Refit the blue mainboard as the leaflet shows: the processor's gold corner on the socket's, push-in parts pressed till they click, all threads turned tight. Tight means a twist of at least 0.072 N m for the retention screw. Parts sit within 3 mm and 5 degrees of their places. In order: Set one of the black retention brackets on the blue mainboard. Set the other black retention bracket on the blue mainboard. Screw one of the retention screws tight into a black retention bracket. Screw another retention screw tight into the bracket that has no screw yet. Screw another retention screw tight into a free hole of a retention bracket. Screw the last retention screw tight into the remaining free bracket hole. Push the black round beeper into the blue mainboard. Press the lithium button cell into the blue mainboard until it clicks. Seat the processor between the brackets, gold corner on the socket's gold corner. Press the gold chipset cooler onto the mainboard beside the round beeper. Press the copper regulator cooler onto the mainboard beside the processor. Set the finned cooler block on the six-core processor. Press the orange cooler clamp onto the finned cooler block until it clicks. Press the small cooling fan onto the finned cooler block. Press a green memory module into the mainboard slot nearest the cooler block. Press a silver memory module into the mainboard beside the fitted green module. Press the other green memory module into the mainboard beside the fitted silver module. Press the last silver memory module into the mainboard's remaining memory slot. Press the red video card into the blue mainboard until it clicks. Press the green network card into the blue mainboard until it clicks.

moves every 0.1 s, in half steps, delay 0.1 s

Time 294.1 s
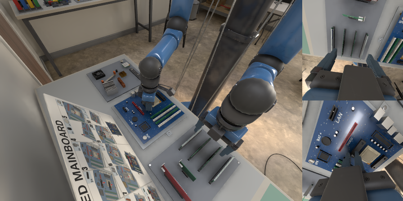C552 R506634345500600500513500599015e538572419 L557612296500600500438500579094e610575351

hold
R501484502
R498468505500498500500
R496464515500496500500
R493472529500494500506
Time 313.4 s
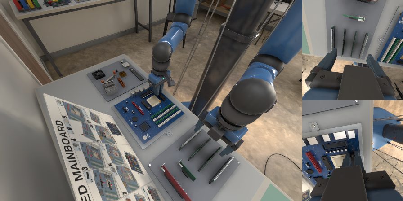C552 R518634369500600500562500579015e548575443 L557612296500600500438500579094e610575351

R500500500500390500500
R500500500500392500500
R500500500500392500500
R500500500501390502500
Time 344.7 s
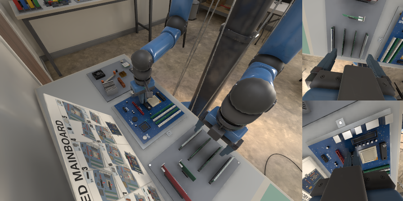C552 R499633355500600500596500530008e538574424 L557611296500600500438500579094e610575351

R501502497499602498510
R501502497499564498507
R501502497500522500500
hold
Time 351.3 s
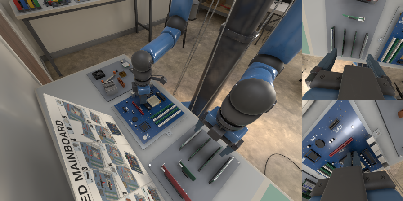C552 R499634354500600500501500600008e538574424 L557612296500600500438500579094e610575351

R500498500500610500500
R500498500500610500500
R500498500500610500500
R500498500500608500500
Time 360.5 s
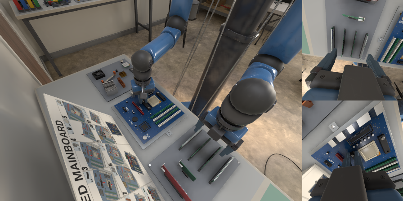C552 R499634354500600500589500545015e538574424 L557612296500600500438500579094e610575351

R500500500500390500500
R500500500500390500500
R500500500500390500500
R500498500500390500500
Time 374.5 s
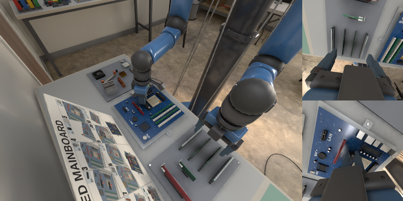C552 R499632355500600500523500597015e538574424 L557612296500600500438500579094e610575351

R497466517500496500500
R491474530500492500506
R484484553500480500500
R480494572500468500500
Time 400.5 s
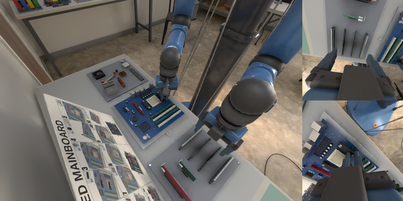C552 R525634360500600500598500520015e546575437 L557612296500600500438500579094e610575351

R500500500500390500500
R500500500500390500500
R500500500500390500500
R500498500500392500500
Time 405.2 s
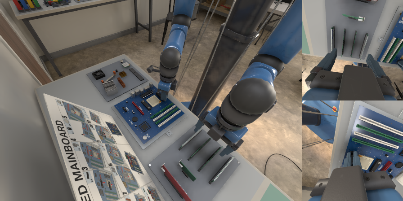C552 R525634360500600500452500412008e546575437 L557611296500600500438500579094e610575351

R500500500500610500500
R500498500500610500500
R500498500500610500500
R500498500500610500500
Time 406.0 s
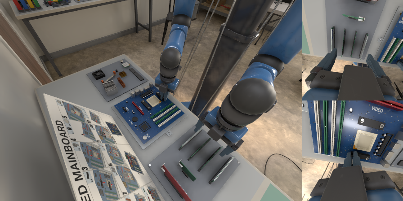C552 R525634360500600500417500556008e546575437 L557612296500600500438500579094e610575351

R500498500500610500500
R500498500500610500500
R500498500498610501500
R500498500498610501500
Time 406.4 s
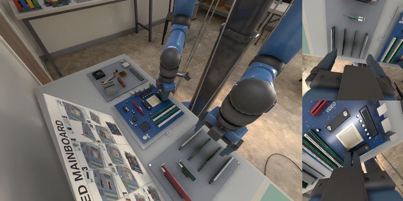C552 R525634360500600500497500600008e546575437 L557612296500600500438500579094e610575351

R500498500500610500500
R500498500500610500500
R500498500500610500500
R500498500500610500500
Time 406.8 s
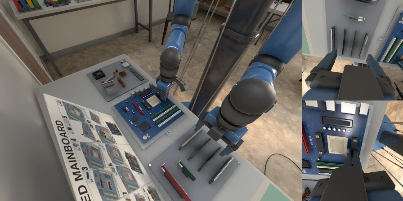C552 R525634360500600500572500569008e546575437 L557612296500600500438500579094e610575351

R500498500500610500500
R500498500500602500510
R500498500500562500507
R500498500500522500500
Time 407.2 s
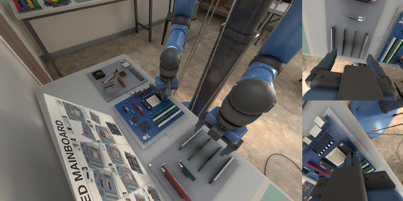C552 R525634360500600500600500500008e546575437 L557612296500600500438500579094e610575351

hold
hold
hold
R501500502500492500500
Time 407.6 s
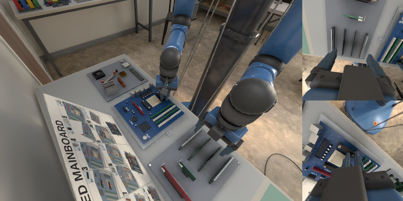C552 R525633360500600500600500496015e546575437 L557612296500600500438500579094e610575351

R501500502500454500500
R500500500500412500500
R500500500500394500500
R500500500500390500500
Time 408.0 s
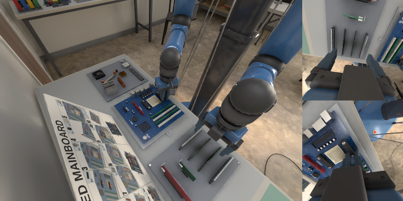C552 R525634360500600500592500540015e546575437 L557612296500600500438500579094e610575351

R500500500500390500500
R500500500500390500500
R500498500500390500500
R500498500500392500500
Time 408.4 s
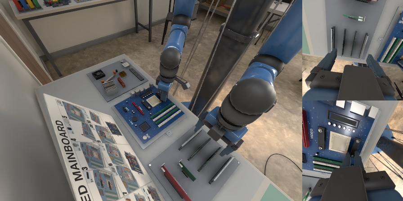C552 R525634360500600500532500595015e546575437 L557612296500600500438500579094e610575351

R500500500500392500500
R500500500500390500500
R501500502500390500500
R501500502500390500500
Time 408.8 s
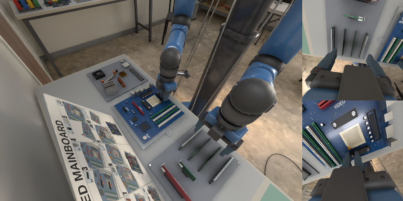C552 R525634360500600500443500582015e546575437 L557612296500600500438500579094e610575351

R500500500500390500500
R500498500500390500500
R500498500500390500500
R500500500500390500500
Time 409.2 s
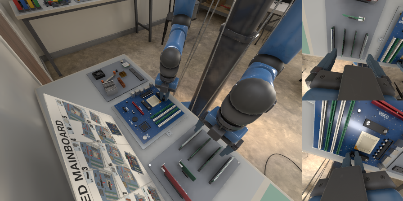C552 R525633360500600500401500512015e546575437 L557612296500600500438500579094e610575351

R500500500500390500500
R500500500500392500500
R500500500500390500500
R500500500500390500500
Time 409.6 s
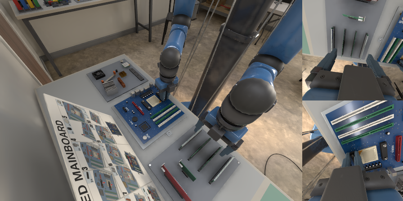C552 R525634360500600500424500435015e546575437 L557612296500600500438500579094e610575351

R500498500501390502500
R500498500501390502500
R500500500500390500500
R500500500500390500500
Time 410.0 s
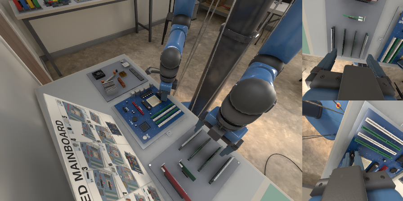C552 R525633360500600500487500401015e546575437 L557612296500600500438500579094e610575351

R500500500500392500500
R500500500500392500500
R500500500500390500500
R500498500500398500500
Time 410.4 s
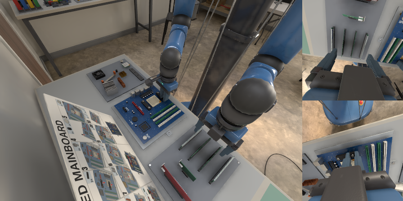C552 R525634360500600500564500423015e546575437 L557612296500600500438500579094e610575351

R501498502500436500500
hold
R500500500
R500500500500500500500
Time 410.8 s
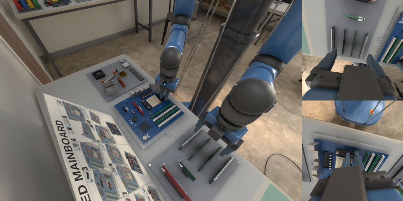C552 R525633360500600500589500454015e546575437 L557612296500600500438500579094e610575351

R500500500
R500500500500500500485
hold
hold
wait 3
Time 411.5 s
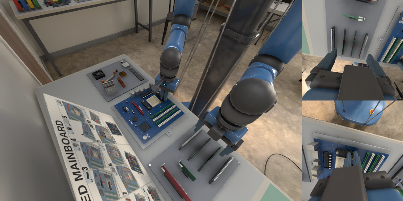C552 R525634360500600500589500454007e546575437 L557612296500600500438500579094e610575351

R500500500500506500500
R500500500500542500500
R500500500500580500500
R500500500500596500500
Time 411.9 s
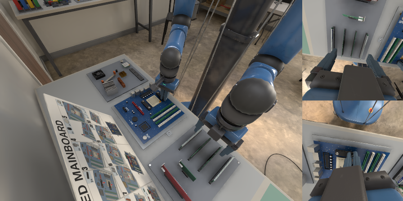C552 R525634360500600500576500435007e546575437 L557611296500600500438500579094e610575351

R500500500500598500500
R500500500500598500500
R500500500500598500500
R500500500500600500500
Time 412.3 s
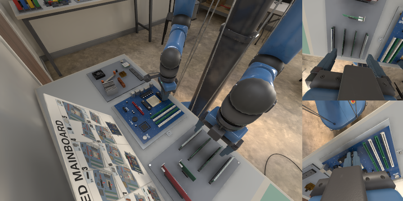C552 R525634360500600500522500402007e546575437 L557612296500600500438500579094e610575351

R500500500500600500500
R500500500500598500500
R500500500500598500500
R500500500498600501500
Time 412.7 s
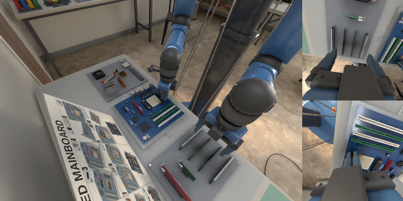C552 R525634360500600500441500419007e546575437 L557612296500600500438500579094e610575351

R500500500498600501500
R500500500500598500500
R500498500500598500500
R500498500500598500500
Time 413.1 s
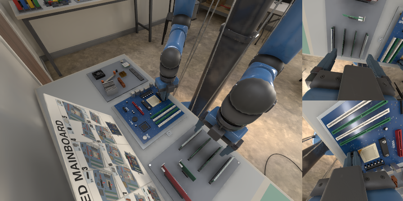C552 R525634360500600500402500481007e546575437 L557611296500600500438500579094e610575351

R500498500500598500500
R500498500500590500500
R500498500500582500500
R500498500500580500500
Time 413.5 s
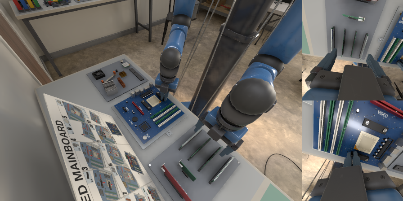C552 R525634360500600500413500549007e546575437 L557612296500600500438500579094e610575351

R500498500500580500500
R500498500500580500500
R500498500500578500500
R500498500498578501500
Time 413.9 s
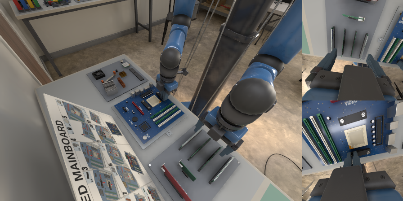C552 R525634360500600500450500587007e546575437 L557612296500600500438500579094e610575351

R500498500498574501510
R500500500500548500508
hold
hold
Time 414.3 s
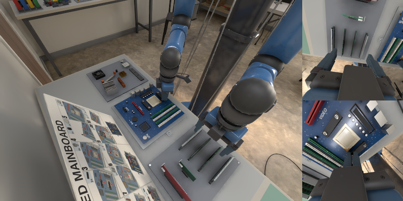C552 R525634360500600500497500600007e546575437 L557611296500600500438500579094e610575351

hold
hold
hold
R501498502
hold
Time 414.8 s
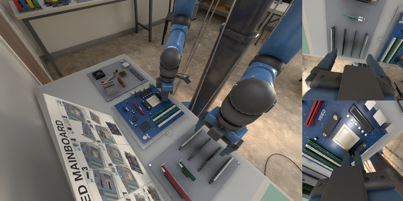C552 R525634360500600500498500600015e546575437 L557612296500600500438500579094e610575351

hold
hold
R498482501
R493464505
R482464514500496500500
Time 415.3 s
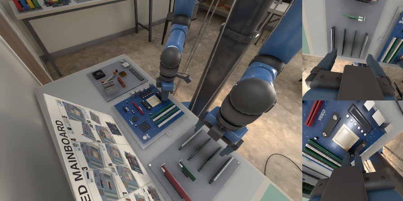C552 R525631360500600500498500600015e546575437 L557612296500600500438500579094e610575351

R466474528500490500509
R446486546500484500500
R430496559500480500500
R420500566500478500500
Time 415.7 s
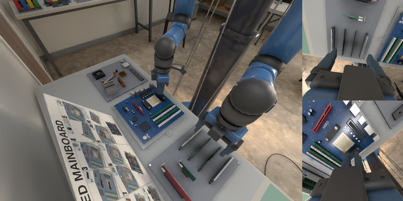C552 R515626368500600500489500599023e548575442 L557612296500600500438500579094e610575351

R416500568500478500500
R416500568501478502500
R416500568501478502500
R416500568503478501500
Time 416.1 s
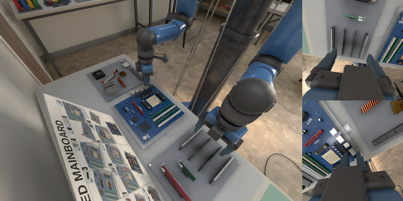C552 R497626383500600499472501596024e550575443 L557611296500600500438500579094e610575351

R415500570503478501500
R415500570501476502500
R414500568501476502500
R414500568501478502500
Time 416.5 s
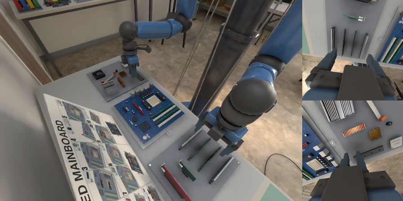C552 R481626396501600499458501591024e548575440 L557612296500600500438500579094e610575351

R414500568501478502500
R419500564503476501500
R428504556503478501500
R448518540501486502500
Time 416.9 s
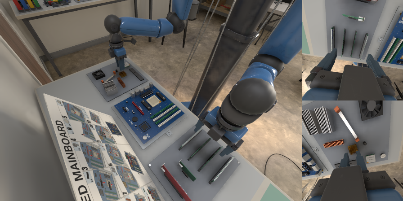C552 R464626411501600499443501582024e538575436 L557612296500600500438500579094e610575351

R469530524
R487530510
R497522503
R500512500
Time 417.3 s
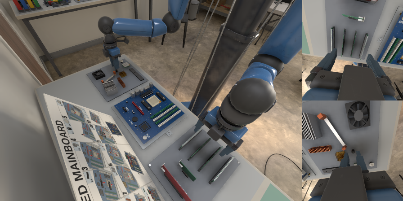C552 R456632417500600500438501578024e533574436 L557611296500600500438500579094e610575351

hold
hold
hold
hold
R500512500
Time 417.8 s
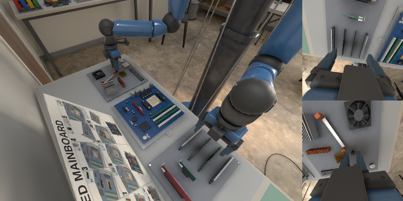C552 R456633417500600500438500578024e533574436 L557612296500600500438500579094e610575351

R500526500
R500526500
R501518502
hold
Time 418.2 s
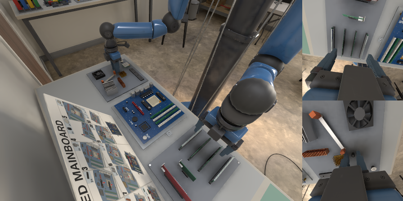C552 R456638417500600500438500578024e533574436 L557612296500600500438500579094e610575351

R500502500
R500500500501500502476
hold
hold
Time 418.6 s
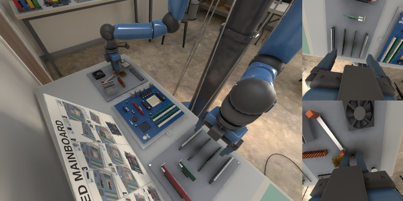C552 R456638417500600500438500578024e534574436 L557612296500600500438500579094e610575351

hold
hold
hold
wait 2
R500474500
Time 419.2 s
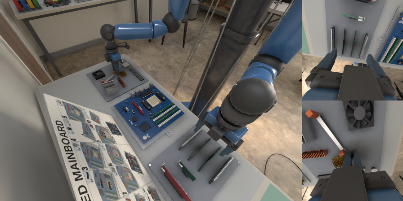C552 R456638417499600500438500578010e534574436 L557612296500600500438500579094e610575351

R501446497
R508436483
R515442465
R527464438
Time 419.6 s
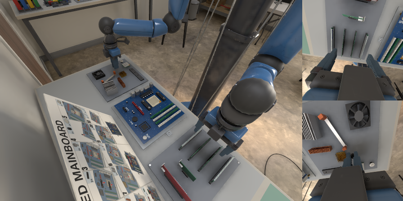C552 R457628414499600500438499579010e534574435 L557611296500600500438500579094e610575351

R537486416
R543498404
R541500401499500498500
R541500401
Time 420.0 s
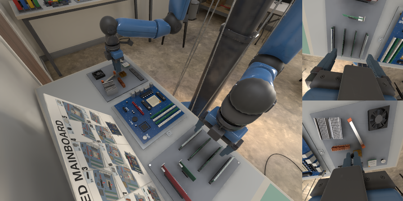C552 R464624399499600501438499578010e535574433 L557612296500600500438500579094e610575351

R543500400
R543500400
R543500400
R542500398
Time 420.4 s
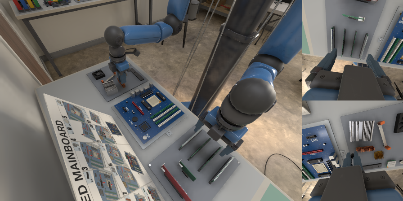C552 R473624377500600501438499578010e534574428 L557611296500600500438500579094e610575351

R542500398
R543500400
R543500400
R543500400
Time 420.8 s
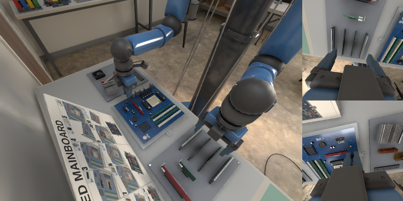C552 R484624352500600501438499578010e530570415 L557612296500600500438500579094e610575351

R543500400
R543500400
R541498401
R541498401
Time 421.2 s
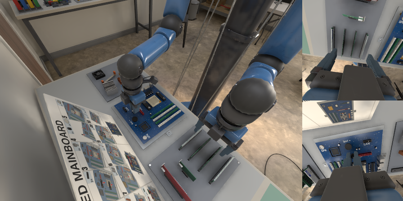C552 R493625330500600501438499579010e528564399 L557611296500600500438500579094e610575351

R542500407
R534508424
R525518443
R512524468
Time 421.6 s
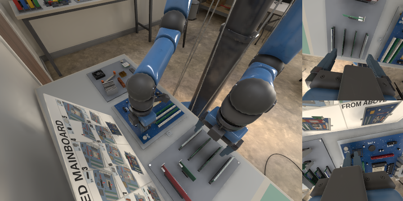C552 R501626311500600501438499578010e527554384 L557612296500600500438500579094e610575351

R504526489
R500522500
R499514503
R499508503
